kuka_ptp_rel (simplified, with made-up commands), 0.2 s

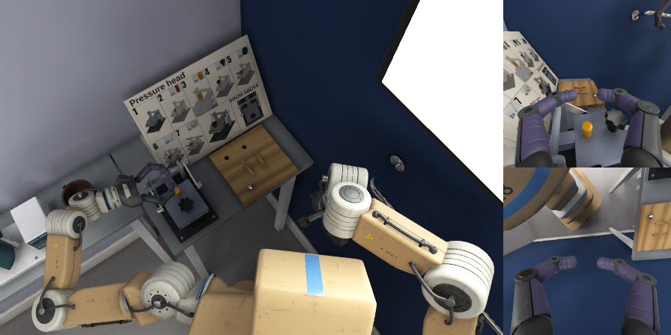R joints 154 -10 -107 82 -66 66 143, 282 1 1130, -4 0 -100, 71 71 -3, 28, tips 0 -23 130, 0 22 131. L joints 131 127 -118 111 -46 49 148, 316 420 1022, 66 -74 -10, -74 -67 11, 27, tips 0 22 130, 0 -21 131. Torso joints 447. Base. Camera -39 74 2080, 39 13 -91, 31 -95 0

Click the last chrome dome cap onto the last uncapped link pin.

R: PTP_REL {A1 0.01, A2 0.09, A3 0.10, A4 0.12, A5 -0.03, A6 -0.06, A7 0.06}
R: GRIP(28.0)
L: PTP_REL {A1 -1.43, A2 -15.49, A3 0.49, A4 0.62, A5 -1.54, A6 -4.19, A7 -4.04}
